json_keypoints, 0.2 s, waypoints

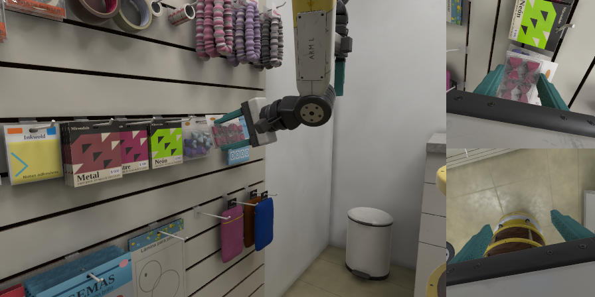R 541 -158 1063, 0 0 -100, 0 -100 0, 110. L 747 70 949, 96 0 -29, 29 3 96, 62. Camera 280 621 1009, 64 -76 -14, -76 -65 -2
{"right": {"points": [541.0, -158.2, 1182.7, 540.7, -93.2, 1062.7, 540.7, -223.2, 1062.7]}, "left": {"points": [631.8, 69.9, 983.2, 758.5, 71.0, 988.0, 735.0, 68.6, 909.6]}}

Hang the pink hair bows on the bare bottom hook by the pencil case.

{"right": {"points": [540.9, -158.2, 1182.4, 540.8, -93.2, 1062.4, 540.8, -223.2, 1062.4]}, "left": {"points": [620.2, 69.8, 991.9, 746.2, 70.7, 993.2, 723.5, 68.6, 919.9]}}
